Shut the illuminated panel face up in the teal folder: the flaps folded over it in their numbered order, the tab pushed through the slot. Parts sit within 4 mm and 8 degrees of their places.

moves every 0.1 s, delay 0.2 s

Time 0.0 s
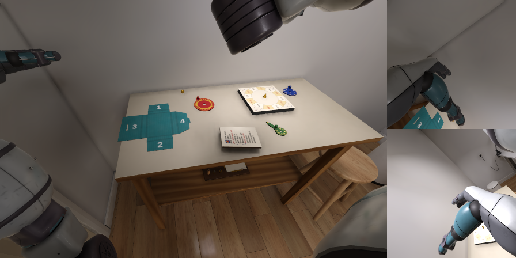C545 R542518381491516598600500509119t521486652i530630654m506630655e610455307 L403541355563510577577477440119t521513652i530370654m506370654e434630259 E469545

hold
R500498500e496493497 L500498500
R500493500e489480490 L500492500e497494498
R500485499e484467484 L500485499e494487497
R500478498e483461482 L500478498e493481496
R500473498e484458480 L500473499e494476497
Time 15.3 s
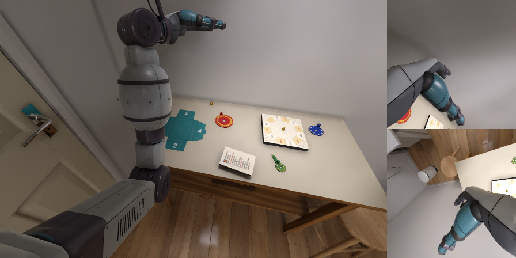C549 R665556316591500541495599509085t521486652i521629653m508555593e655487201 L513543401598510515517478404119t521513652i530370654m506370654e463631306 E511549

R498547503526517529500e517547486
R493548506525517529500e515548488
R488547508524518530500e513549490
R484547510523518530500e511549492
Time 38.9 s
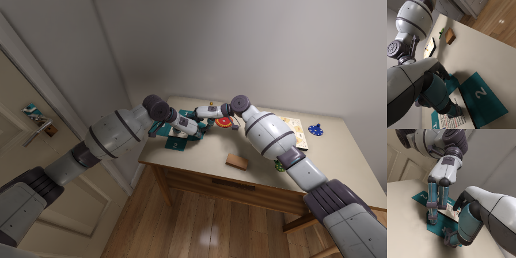C549 R500653391458590509412457518038t522518644i522598645m508555593e596619285 L491655380501591542402493517061t521497653i521387655m508446593e381619294 E511549

R500500502
R500498502 L500512501
R501494504 L500508501498500500500t506495500
R501492506500501499500 L499501501497499500500
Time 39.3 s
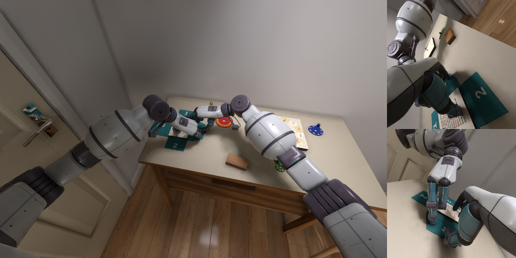C549 R500652391457590509412457518038t522518644i522598645m508555593e596619285 L491655380501591542402493517061t521497653i521387655m508446593e381619294 E511549

R501490513501502498500 L498493501495498500500
R500489520502503497500 L495486502494495499500t506497500
R500489527504504495500 L489486505494491497500t500501500i498503500
R498492531505506494500 L483494508494486496500t496503500i498505500
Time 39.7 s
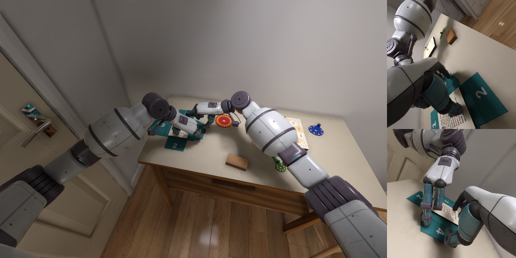C549 R501648395460591511411458519038t523518644i522598645m508555593e596616287 L489652379500593538401494514059t527493653i524382654m508446593e381618295 E511549

R494496534506507493500 L480500510495484495500t495504500
R491501534507507492500e487485519 L480502510495483495500t496503500
R489504534508507491500 L480502511495483495500
R487507533509507491500 L481503510496483495500
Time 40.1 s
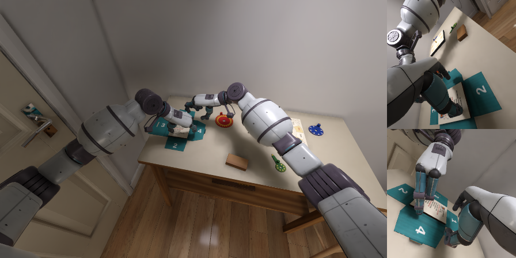C549 R499646408469593521410465524038t522518644i522598645m508555593e591611295 L482651383499595530400501494060t523496653i522386654m508446593e378618292 E511549

R486509531509506491500 L484507507497487496500
R486508528509506491500 L489511505498491497500
R490506522507505493500 L495514503
R494505515505504495500 L499515501
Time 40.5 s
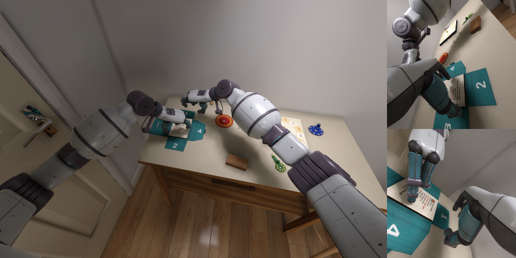C549 R495649422483593533408473528038t522518644i522598645m508555593e583607302 L476653386499597525403506475061t522497653i522387654m508446593e376619287 E511549

R497502508 L500512500
L500513500
hold
hold
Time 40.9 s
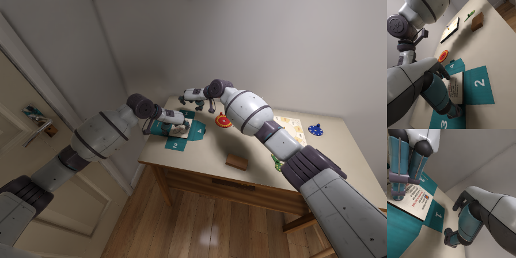C549 R493650426488592538408476530038t523518644i522598645m508555593e580606304 L476655387499597526404506474061t520498653i521387654m508446593e376620287 E511549

Li501500501
Lt502499500
hold
L500510501
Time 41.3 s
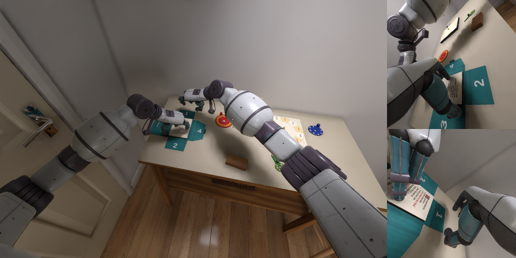C549 R493650426488592538408475530038t523518644i522598645m508555593e580606304 L476655386499597526404506474061t520498653i521387655m508446593e376620287 E511549

L500505501t503499500
R502501500499499501500 L501498500i502500500
R506499494498498502500 L503489499500502501500
R512496485496497505500 L508485497502505502500
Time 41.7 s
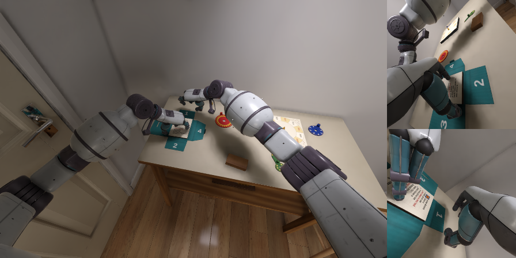C549 R493650426488592537408475530038t523518644i522598645m508555593e581606303 L476655386500597525404506474061t521497653i521387655m508446593e376620286 E511549

R517494476494495507500 L512487494504509503500t499500500i499500500
R520493471492493509500 L516496491505513504500i499500500
R522494470492492510500 L518499491505515505500
R520496469492492510500 L518502492506516505500
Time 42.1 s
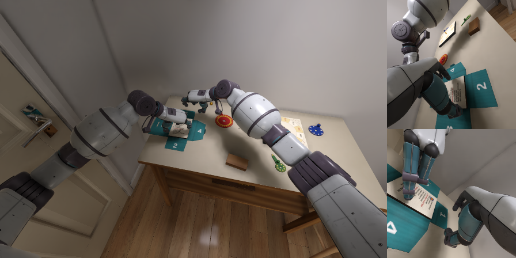C549 R498648417478593530408470526038t523518644i523598645m508555593e588609299 L480650384499595530401504485060t522497653i522387655m508446593e376619290 E511549

R517499467492493509500 L518502492506516504500
R514502465492493508500e518509483 L516502491506515504500
R511505464493493507500 L515503491505514504500
R509509466494494506500 L512507493504511504500
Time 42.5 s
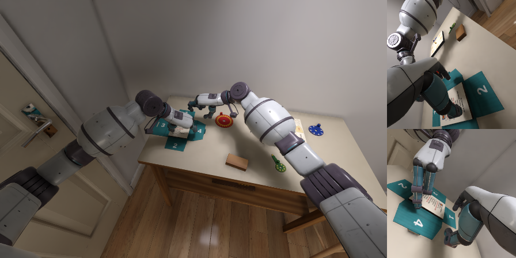C549 R505646403464592518410461521038t523518644i523598645m508555593e596613291 L487651381500593538400498507061t522497653i521387655m508446593e379618293 E511549

R506511469495495505500 L508511497502507502500
R502512477496497503500 L504515498
R499513485 L501515499
R497511492 L500512499500500500500
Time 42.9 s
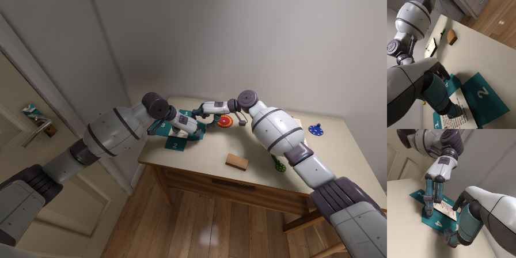C549 R508650391458590510412456517038t523518644i523598645m508555593e600618284 L490654379501591541402493518061t522497653i521387655m508446593e380618294 E511549

R498509497 L499512500
R498507501 L499512501
R497506502 L499512502
R496503503 Lt504499501i503499500
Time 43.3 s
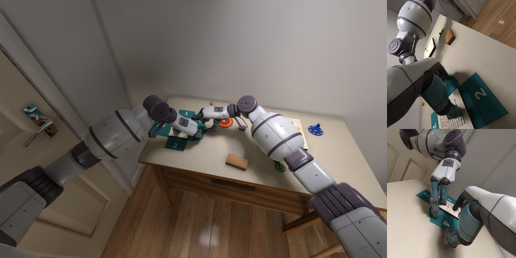C549 R507653389457590509412456517038t523518644i523598645m508555593e600619283 L491656379502591542402494517061t519498653i519387654m508446593e381619294 E511549

R497501503
R497501503 Lt505498501i504499500
R496500503 Lt505498501
R496499503
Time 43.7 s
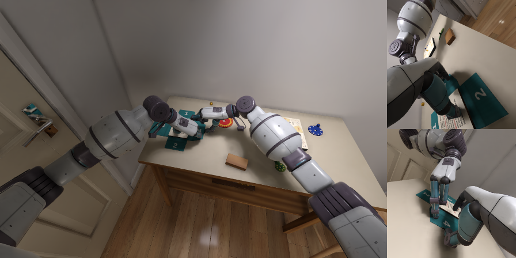C549 R506654390458590509412457517038t523518644i523598645m508555593e599620283 L491656379501591542402493517061t519498653i519388654m508446593e381619294 E511549

R496499503 Lt506498501i505499501
R497499502 Lt506498501
R497499502 Lt506498501
R497500502t499500499 Lt506498501i504499501
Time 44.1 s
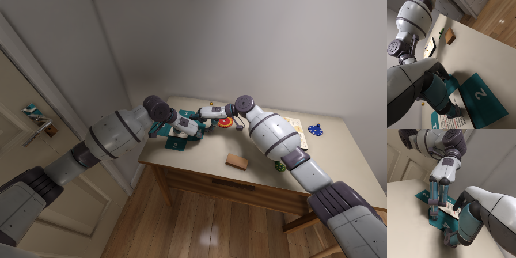C549 R504653390458590509412457517038t523518644i523598645m508555593e598619284 L491656380501590543402493517061t520498653i521387654m508446593e381619294 E511549

R496501503
R496501503
R495501503 Lt506497500i504498500
R496502502t500501500
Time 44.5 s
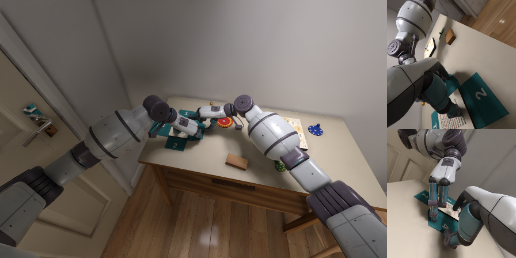C549 R503652390458590509412457517039t522517643i523598645m508555593e598619284 L491655380501590543402494517061t520498654i521387655m508446593e381619294 E511549

R496503502t500501500 Lt507498500
R496503503t500501500
R496503503
R497503502 Li504499501
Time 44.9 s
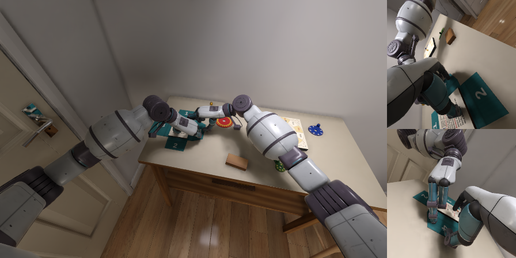C549 R502653390457590509412457517038t522518643i522598645m508555593e597620285 L491655380501590543402494517061t520497653i521387654m508446593e381619294 E511549

R498503502 Lt507497501
R499503502
Rt501500501
hold
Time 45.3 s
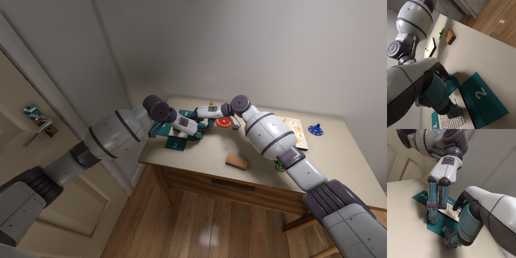C549 R500653391457590509412457517038t522518643i522598645m508555593e596620285 L491655380502590543402494517061t521497653i521387655m508446593e381619294 E511549

Lt507498500i504499500
Lt508498500
Rt501499500
Lt508497501
R500503501
R500501501t501498500e502498501
R500499502e503497502 L499512500
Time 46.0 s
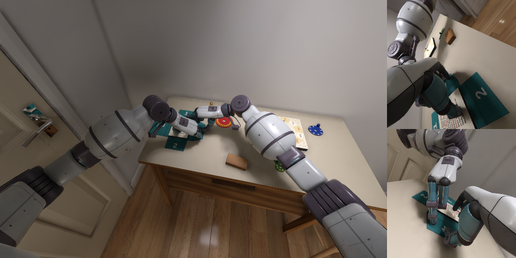C549 R501653391458590509412457517037t522519643i522598645m508555593e596620285 L491655380502590543402494517061t521498653i522387655m508446593e381619294 E511549

R500495503 L499507500497500500500
R500492505t500498500 L498501500496499501500
R501489512501501499500t499499500 L497493501495497500500
R500488519502503497500t499500500 L495486502494495499500
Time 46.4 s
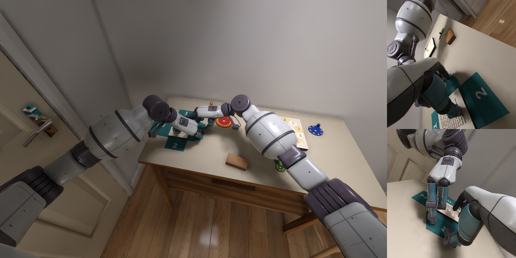C549 R501652390458590509412457518039t523517643i523598645m508555593e597618286 L491655379501591541402493517061t522497653i522386655m508446593e381619295 E511549

R499489526503505495500t499501500 L489486505494491497500t501500500i498501500
R498491531504506494500 L484493508495487496500t495502500i497501500
R495495535506507493500 L480501510495484495500t494502500i497501500
R491500535507507492500 L479502511495483495500t494502500
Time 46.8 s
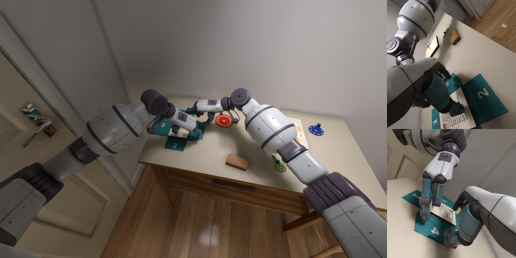C549 R501647399462592513411460520039t522517643i522598645m508555593e594614291 L487651380499594535400496508059t528495654i524386655m508446593e379617294 E511549

R488504534509507491500e485487518 L479502511495483495500
R486507533509507490500 L480503510496483495500i499500500
R487508532509507490500 L484507508497487496500
R486508530509507491500 L490512505498491497500
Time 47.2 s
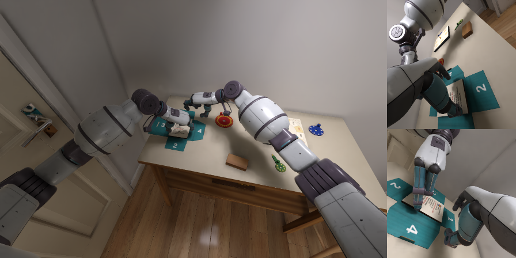C549 R498647413474593525409468525038t522518643i522598645m508555593e588608298 L479651384499596528401503485061t522497654i522387655m508446593e376618290 E511549

R489507523508505493500 L495515502
R492504516506504496500 L499515501
R497502508503502498500 L500512500
R499503502 L500513500500500500500t500499500
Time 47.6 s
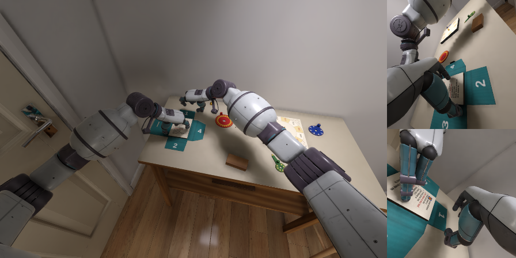C549 R494650425487592536408475529038t522518643i522598645m508555593e581606303 L476655386500597525404506474061t521498654i521386655m508446593e376620287 E511549

Lt501499499i501500500
Lt502499499
hold
Lt502498500i502501500
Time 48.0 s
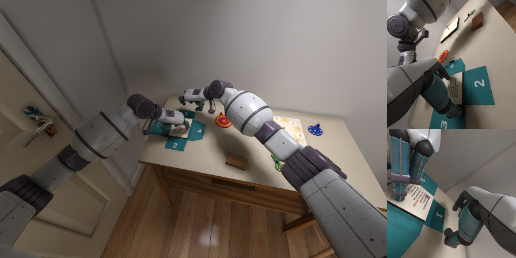C549 R493650426488592538408475530038t522518643i523598645m508555593e580606304 L476655387499597526404506473062t520498653i520386655m508446593e375620288 E511549

Lt503498500
R500505503 L500513501t503497501i502502500
R499511504 L500515501
R499515504 Lt503497501
R498516504 Li502502501
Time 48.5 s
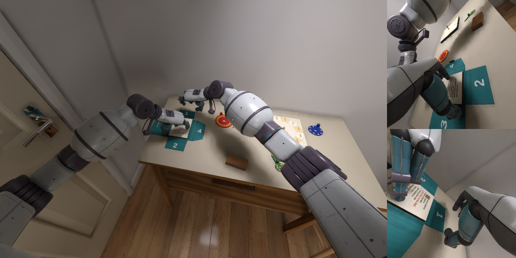C549 R493651427488592538408475530038t522518643i522598645m508555593e579606304 L476655387499597526404506473063t520499652i521386654m508446593e375620288 E511549

R497512503 Lt504496501i503503501
R495507503
R494504503 Li503503501
R493504504
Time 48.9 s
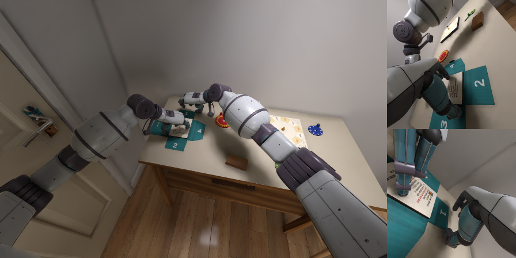C549 R492655427488592538408475530038t521518643i523598645m508555593e577608304 L476655387499597526404506473062t520499653i521386654m508446593e376620288 E511549

R493503504 Lt505495501
R494502503t502501500 L500516500i503503501
R495499503
R496495502 Lt505494502i503504502
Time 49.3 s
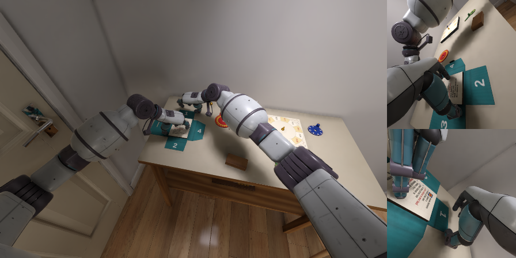C549 R490655428489592538408476530040t521516644i522598645m508555593e575607305 L475655387499597526404506473063t520499653i521386654m508446593e375620288 E511549

R496490501t502503499
R496488499t502504499
R500490498501500502500 Lt505494501
R506495498502501504500t503505498 Lt505494500i503503500
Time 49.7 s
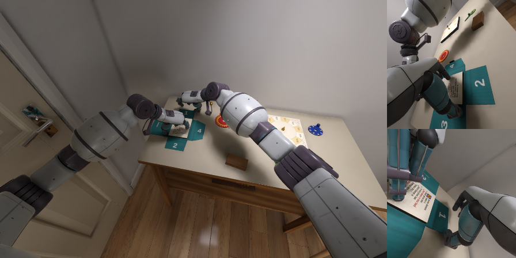C549 R490652427488592538408476530041t521515644i522598645m508555593e577606305 L475655387499597526404506473062t521498654i521387655m508446593e375620287 E511549

R510502499504502506500 Lt505493500
R510509502505503507500t501502499e511514486
R509513503505503507500t499499500
R504513503505502507500 Li503505501
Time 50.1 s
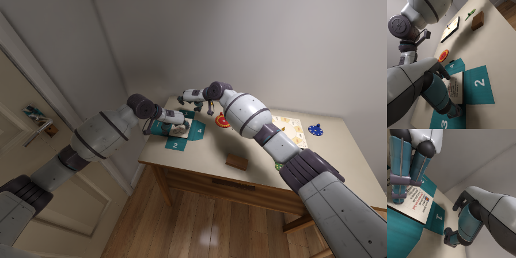C549 R492650426484589542410470530036t524520643i522598645m508555593e581610301 L476655387499597526404506473062t521498653i521385655m508446593e376620288 E511549

R499510502504501505500t499498501 Li503505501
R495507502 Li503506501
R493502504
R491502504
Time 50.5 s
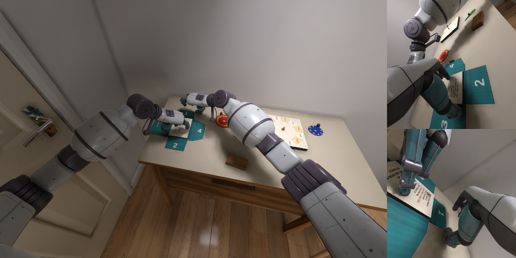C549 R493654427478585548413461531038t523518643i522598645m508555593e581614297 L475655387499597526404506473062t521498653i521386654m508446593e375620288 E511549

R493500503
R495497502t500501500 Lt505492501
R497493501t500503499
R497489499501500500500 Li504506501
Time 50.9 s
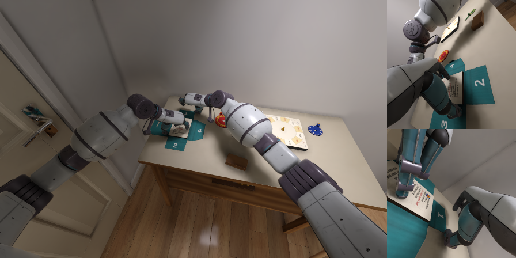C549 R491653427478585548413461531041t522515644i522598645m508555593e580614298 L475655387499596526404506473062t521498653i521386654m508446593e375620288 E511549

R496488496505500498500t501504499
R495488493510500495500t501505499
R493489490513500493500t501505498 Lt505491501
R492490488515500492500t501505498 Li503507501
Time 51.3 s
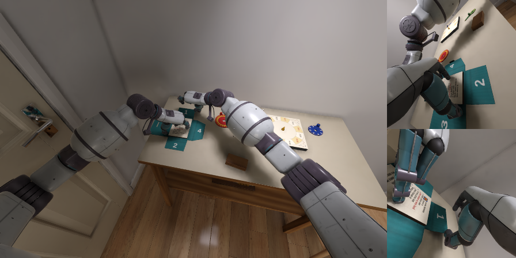C549 R490649426480584551412462529041t521515644i522598645m508555593e583614297 L475655387499596526404506473062t521499653i521386654m508446593e375620287 E511549

R492492487515500492500 Lt505490501
R492494487514500493500t502504498
R493497490511500495500t502504498
hold
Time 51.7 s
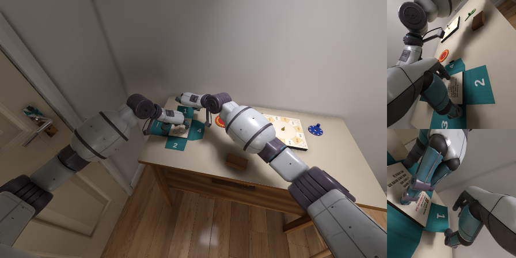C549 R489644421490573567408467522039t521517644i522598645m508555593e587619291 L475655387499596526404506473062t521499653i521387654m508446593e375620288 E511549

Lt505489501
hold
Rt503504499
hold
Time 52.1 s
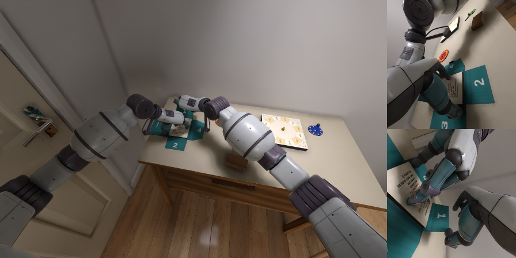C549 R488643419492568573407468520038t521518643i523598645m508555593e587621289 L475655387499596526404506473062t522499653i521387654m508446593e375620288 E511549

Lt505488501
hold
Rt504503499
hold
hold
Lt504487501
Li503506501
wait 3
Lt505486502i503505502
hold
Rt504502499 Lt505486501
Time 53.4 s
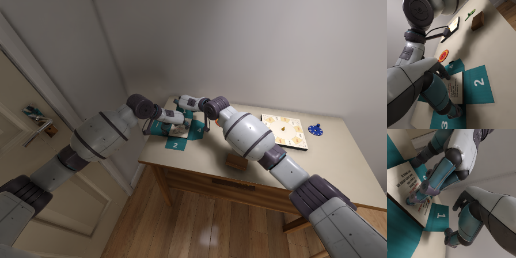C549 R488643419492568573407469519038t522518643i522598645m508555593e587621289 L475655387499597526404506473061t521498653i521387655m508446593e375620288 E511549

R499502502
R503502502
R509503504499500500500t500499500 Li503506500
R513505507496499500500t497498501 Lt504490500
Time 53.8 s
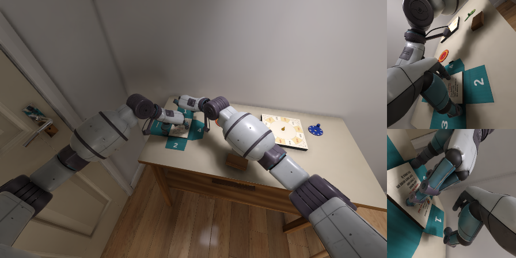C549 R489643419492568572407468519036t525520642i523598645m508555593e588621289 L475655387499597526404506473059t522495654i522386655m508446593e375620288 E511549

R512508513492498501500
R508513518487497503500 Lt504493500
R504517522483496503500
R503518523481496503500 Lt503496501
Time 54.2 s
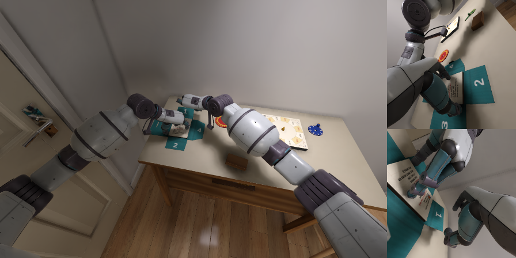C549 R492645423489575566407469520038t523518643i523598645m508555593e590614294 L475655387499597526404506473055t522492653i522387655m508446593e375620288 E511549

R501517521484496504500 Lt503498501
R497517516491496506500 Lt503499501i502504501
R493516511497496508500 Lt503500501
R490510505501495510500 Lt503501500
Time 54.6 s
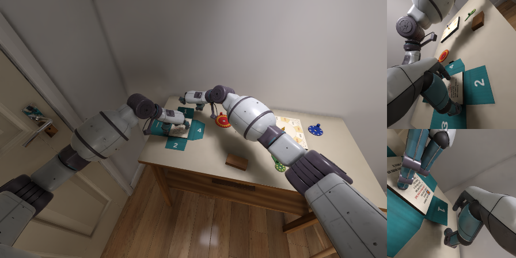C549 R492652429481585549408468521038t523518643i522598645m508555593e581608303 L476655387499597526404506473054t522491654i522388655m508446593e376620288 E511549

R489503499503495510500 Lt502503500
R488498494503496510500 Lt502504500i502503500
R490494493500498509500 Lt502505500
R493489494493501507500e505499499 Lt502506500i502502500
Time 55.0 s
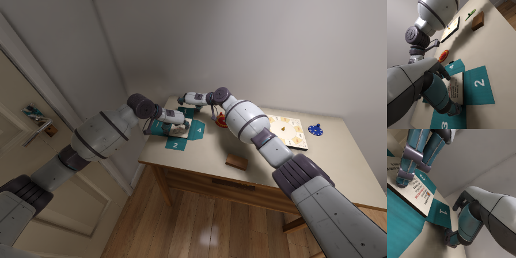C549 R488652429466580549412455514038t523518643i523598645m508555593e575613300 L476655387499597526404506473054t522492654i522389655m508446593e376620288 E511549

R496484495487503505500e511489505 Lt502506500
R497481492483503505500e514485507 Lt502507500i502501501
R497483488482504505500 Lt502508500
R497487483483505505500 Lt502509500i502500501
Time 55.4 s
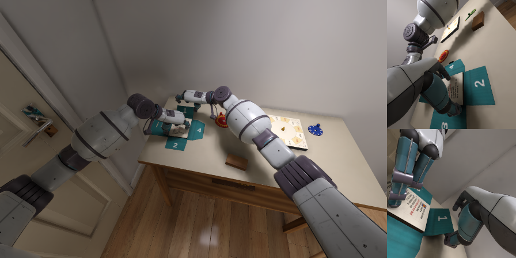C549 R485646425460584538416450523038t523518643i523598645m508555593e578611301 L476655387499597526404506473055t522493654i521389654m508446593e376620288 E511549

R497493482485508504500 Lt502510499
R499500484488511504500 Lt502511499i502499500
R499505486491514503500 Li502498500
R499509486494516502500 Lt503510499
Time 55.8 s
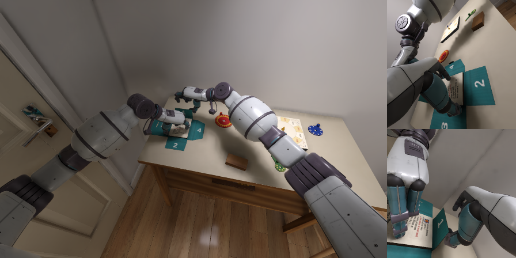C549 R484642417459588525423452542038t522518643i522598645m508555593e585610300 L476655387499597526404507473057t521495654i521389655m508446593e376620288 E511549

R499510487496517502500e521505486 Lt503509499i502497500
R499512490497516502500 Lt503509499
R499514494498513502500 Li502497500
R499515497499508502500 Lt503507499
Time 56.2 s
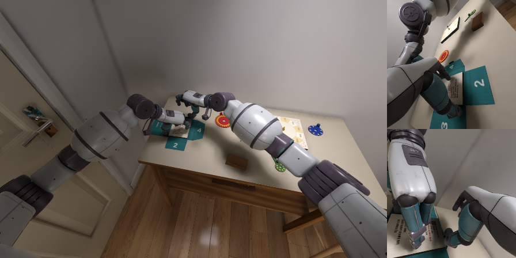C549 R485645412462588528436454561038t521518643i522598645m508555593e593612294 L476655387500597526404507473061t521499653i521388655m508446593e375620288 E511549

R499513500500504501500 Li502497500
R501509504 Lt504504499i502497500
R501507505t501499500 L499513500t504502500
R501505506 L499506501
